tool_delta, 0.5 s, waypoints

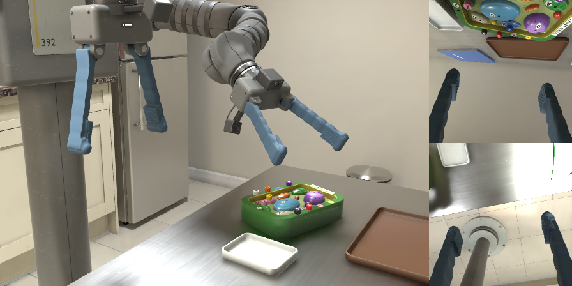R -123 139 577, 3 100 -1, -57 0 -82, 124. L 151 184 677, 51 50 -70, 81 0 58, 124. Camera 315, 0 26 97, 100 0 0

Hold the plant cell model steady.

R544431519505521455500 L539500523500500500420
